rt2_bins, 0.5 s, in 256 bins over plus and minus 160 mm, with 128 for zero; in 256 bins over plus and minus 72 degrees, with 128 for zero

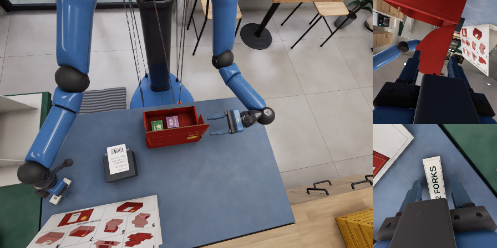R 667 -504 22, 26 -17 -95, -55 -83 0, 57. L 523 152 165, -2 -97 -24, 99 1 -11, 56. Base. Camera 710 -69 843, -29 16 -94, 18 98 11

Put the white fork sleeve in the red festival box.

0 128 128 128 128 128 128 183 128 128 128 128 128 128 102 128 128 128
